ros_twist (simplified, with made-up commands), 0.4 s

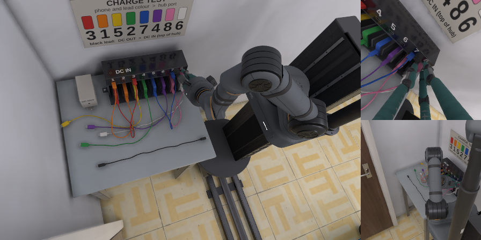R 357 -220 136, -1 -82 -58, -1 -58 82, 19. Base. Camera 678 266 960, -27 -32 -91, -94 30 17

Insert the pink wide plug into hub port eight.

twist: {linear: {x: 0.001, y: -0.021, z: 0.000}, angular: {x: 0.00, y: 0.00, z: 0.00}}
gripper: {position: 0.000}
cmd_vel: {linear: {x: 0.000, y: 0.000}, angular: {z: 0.000}}
